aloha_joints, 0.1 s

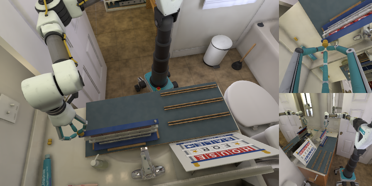R joints 75 84 -73 87 80 -87 -12, 476 -709 330, 9 -13 -99, 96 26 5, 8, tips 0 -10 200, 9 5 199, -9 5 199. Torso joints 536. Base. Camera 737 -507 945, -45 16 -88, 42 90 -5
[1.302, 1.468, -1.275, 1.522, 1.396, -1.517, -0.213, 0.05, 0.000, -0.010, 0.200, 0.009, 0.005, 0.199, -0.009, 0.005, 0.199, 0.536, 0.000, 0.000, 0.000]

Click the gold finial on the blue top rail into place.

[1.332, 1.390, -1.251, 1.339, 1.483, -1.628, -0.309, 0.04, 0.000, -0.010, 0.199, 0.009, 0.005, 0.199, -0.008, 0.005, 0.199, 0.536, 0.000, 0.000, 0.000]
